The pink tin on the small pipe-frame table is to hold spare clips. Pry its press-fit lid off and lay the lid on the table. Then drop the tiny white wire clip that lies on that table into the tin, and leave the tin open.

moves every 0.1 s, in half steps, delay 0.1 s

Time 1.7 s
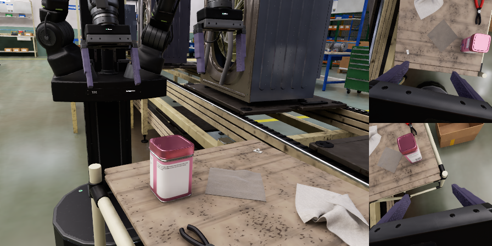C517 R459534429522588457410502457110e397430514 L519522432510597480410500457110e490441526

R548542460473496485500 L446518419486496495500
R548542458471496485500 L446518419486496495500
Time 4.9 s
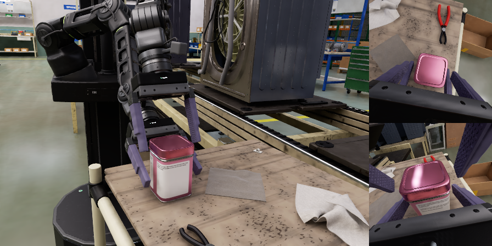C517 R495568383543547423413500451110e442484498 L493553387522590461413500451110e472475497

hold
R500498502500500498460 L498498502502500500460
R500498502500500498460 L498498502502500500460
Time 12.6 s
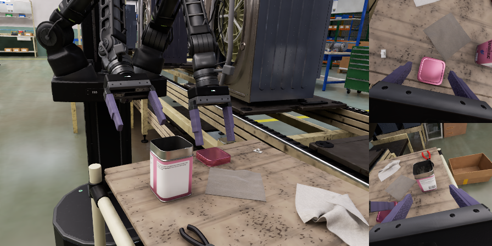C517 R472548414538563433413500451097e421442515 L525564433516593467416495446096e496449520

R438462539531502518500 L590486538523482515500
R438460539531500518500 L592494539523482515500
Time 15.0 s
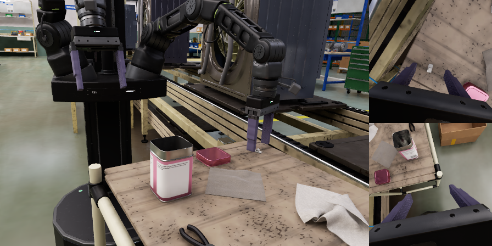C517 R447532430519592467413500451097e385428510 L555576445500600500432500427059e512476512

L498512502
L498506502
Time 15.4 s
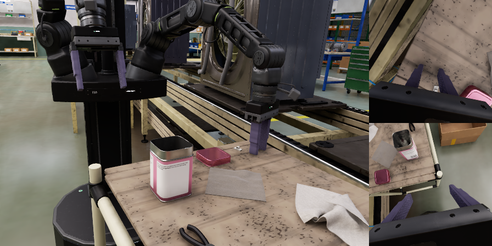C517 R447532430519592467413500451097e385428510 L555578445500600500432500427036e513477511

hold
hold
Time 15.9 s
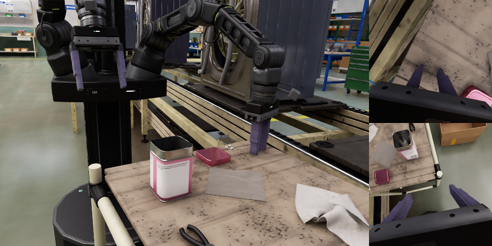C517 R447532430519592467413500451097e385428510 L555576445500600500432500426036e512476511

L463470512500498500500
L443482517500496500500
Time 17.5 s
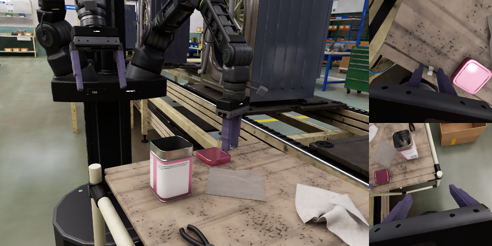C517 R447532430519592467413500451097e385428510 L535578451500600500434500425027e505462514

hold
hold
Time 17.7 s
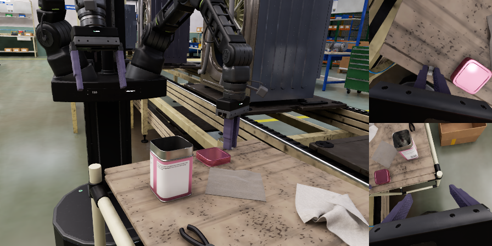C517 R447532430519592467413500451097e385428510 L535578451500600500434500425012e505462514

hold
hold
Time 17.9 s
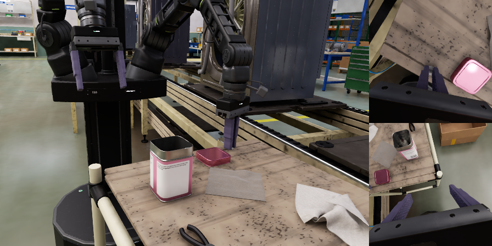C517 R447532430519592467413500451097e385428510 L535578451500600500434500425011e505462514

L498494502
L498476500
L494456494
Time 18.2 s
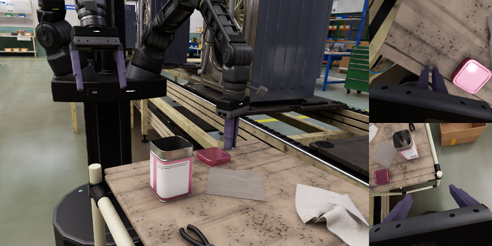C517 R447532430519592467413500451097e385428510 L535577451500600500434500425011e505461515

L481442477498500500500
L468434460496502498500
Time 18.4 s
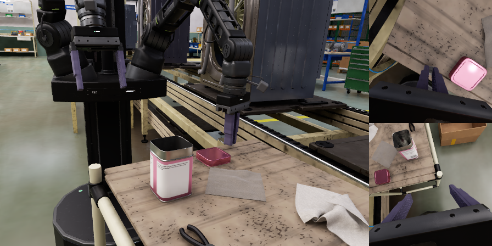C517 R447532430519592467413500451097e385428510 L534570448500600499434499425011e503459516

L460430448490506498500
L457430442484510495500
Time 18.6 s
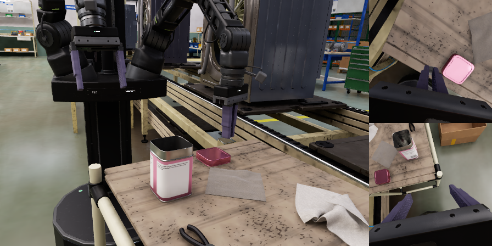C517 R447532430519592467413500451097e385428510 L530564444501600497433498426011e500456516

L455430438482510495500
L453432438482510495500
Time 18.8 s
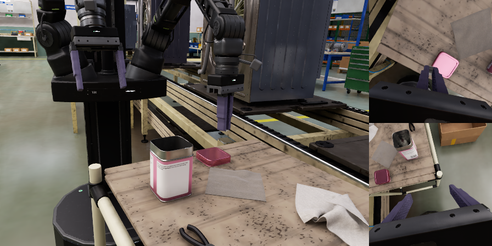C517 R447532430519592467413500451097e386428510 L524555436503599489430494429011e498453517

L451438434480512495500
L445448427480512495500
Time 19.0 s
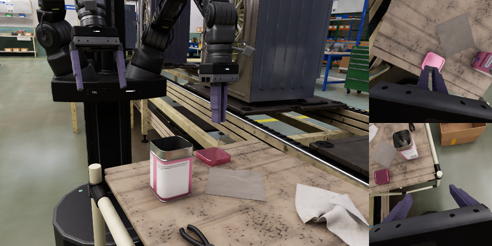C517 R447532430519592467413500451097e386428510 L519548428504598481426490433011e495451517

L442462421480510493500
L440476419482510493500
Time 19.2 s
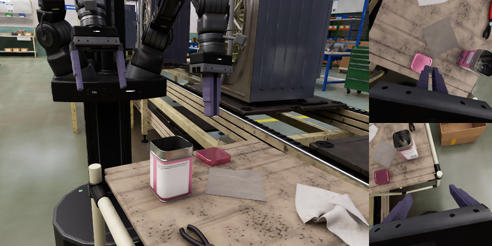C517 R447532430519592467413500451097e386428510 L514544422505597476424488436011e492451516

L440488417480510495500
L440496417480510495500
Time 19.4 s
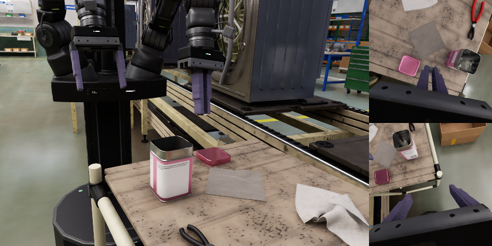C517 R447532430519592467413500451097e386428510 L507542412506595470421486440011e488453512

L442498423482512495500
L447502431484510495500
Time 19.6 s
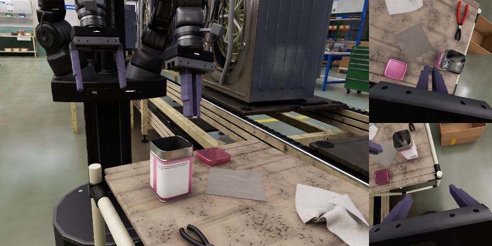C517 R447532430519592467413500451097e385428510 L501542403506593463419483444011e485457509

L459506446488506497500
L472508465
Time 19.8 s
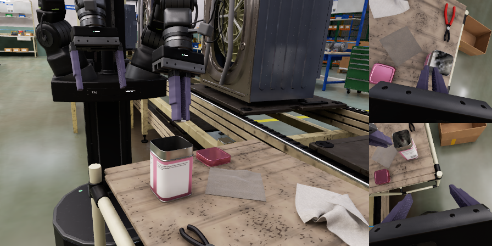C517 R447532430519592467413500451097e385428510 L494543395506590457417481448011e483460506

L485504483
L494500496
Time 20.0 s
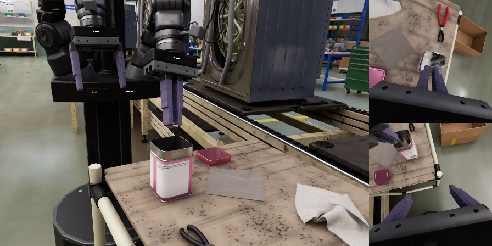C517 R447532430519592467413500451097e385428510 L492544392506590457416481448011e481463504

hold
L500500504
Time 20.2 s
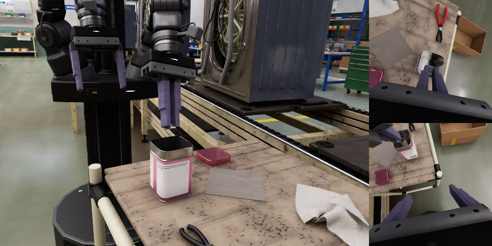C517 R447532430519592467413500451097e385428510 L492544392506590457416481448011e481463504

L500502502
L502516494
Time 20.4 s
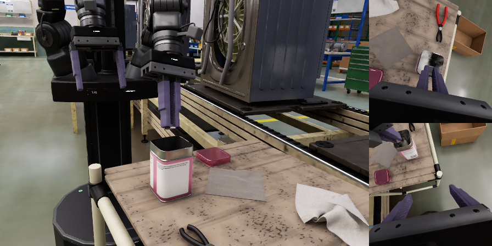C517 R447532430519592467413500451097e385428510 L492544392506590457416481448011e481463504

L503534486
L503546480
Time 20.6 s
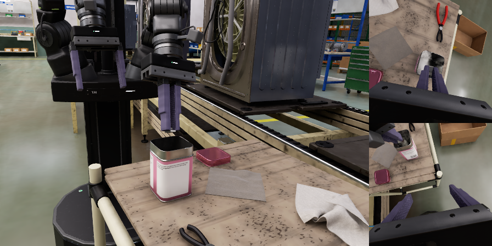C517 R447532430519592467413500451097e385428510 L492548390506590457416481448011e481467502

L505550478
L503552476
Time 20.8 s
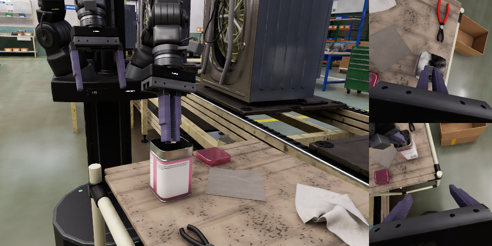C517 R447532430519592467413500451097e385428510 L493555387506590457417481448011e481473499

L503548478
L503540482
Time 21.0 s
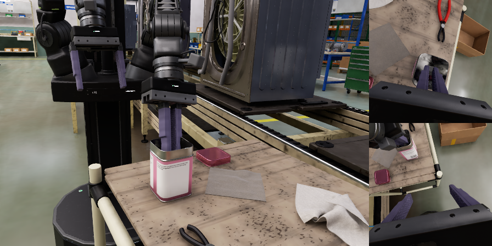C517 R447532430519592467413500451097e385428510 L493561384506590457416481448011e481480497

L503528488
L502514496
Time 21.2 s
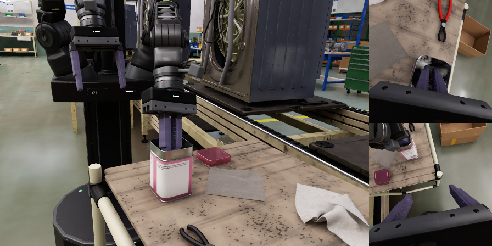C517 R447532430519592467413500451097e385428510 L494564383506590457417481448011e481484495

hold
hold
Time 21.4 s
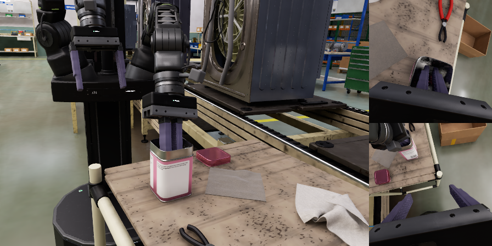C517 R447532430519592467413500451097e385428510 L494564383506590457417481448011e481485495

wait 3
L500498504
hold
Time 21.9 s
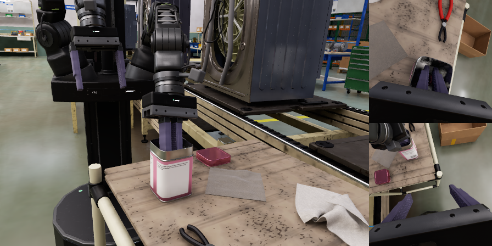C517 R447532430519592467413500451097e385428510 L494564383506590457416481448011e481485495

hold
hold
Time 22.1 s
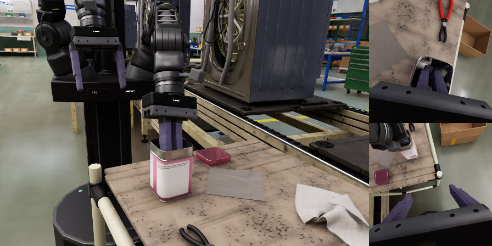C517 R447532430519592467413500451097e385428510 L494564383506590457416481448011e481485495

L500498502500500500510
hold
hold
